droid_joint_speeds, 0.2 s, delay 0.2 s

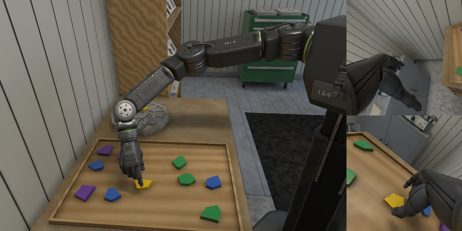R joints 75 52 -100 55 138 -56 -68, 572 -352 55, -16 12 -98, 60 80 0, 34, tips 13 7 105, 12 72 105, 6 36 63, -8 34 56, -18 33 50. L joints 154 29 -113 120 107 -71 84, 409 43 439, 0 0 -100, -100 0 0, 81, tips 13 10 103, 18 -89 104, 3 -90 105, -11 -90 102, -24 -88 86. Torso joints 764. Base. Camera 838 131 586, -54 -67 -51, -77 64 -1

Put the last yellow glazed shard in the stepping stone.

[-0.05, -0.03, 0.02, -0.06, 0.02, 0.01, -0.05, 0.57, 0.000, 0.006, 0.000, 0.000, -0.005, 0.000, 0.000, 0.000, 0.000, 0.000, 0.000, 0.000, 0.000, 0.000, 0.000, 0.00, 0.00, 0.00, 0.00, 0.00, 0.00, 0.00, 0.00, 0.000, 0.000, 0.000, 0.000, 0.000, 0.000, 0.000, 0.000, 0.000, 0.000, 0.000, 0.000, 0.000, 0.000, 0.000, 0.000, 0.000, 0.000, 0.00]
